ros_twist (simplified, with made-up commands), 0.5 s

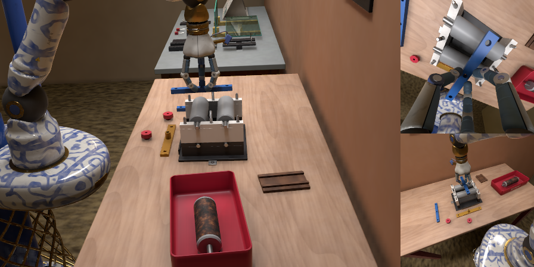R 442 278 187, 0 0 -100, 34 -94 0, 23, tips 0 -18 150, 17 11 147, -16 11 146. Base. Camera 934 -811 627, -38 81 -44, 92 39 -6

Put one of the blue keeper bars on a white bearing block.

twist: {linear: {x: 0.087, y: -0.114, z: -0.019}, angular: {x: 0.00, y: 0.00, z: 0.00}}
gripper: {position: 0.008}
thumb: {thumb_x: 0.000, thumb_y: 0.000, thumb_z: 0.000}
index: {index_x: 0.000, index_y: 0.000, index_z: 0.000}
middle: {middle_x: 0.000, middle_y: 0.000, middle_z: 0.000}
cmd_vel: {linear: {x: 0.000, y: 0.000}, angular: {z: 0.000}}
